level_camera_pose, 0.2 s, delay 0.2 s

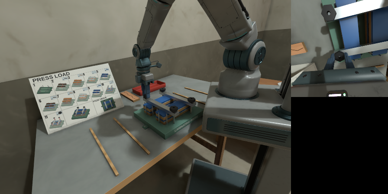R -26 289 660, 0 100 0, 48 0 -88, 30. Base. Camera 404, -4 42 91, 99 10 0
R494572415500600500548500412030 B500500500

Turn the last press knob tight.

R494572415501600500467500406016
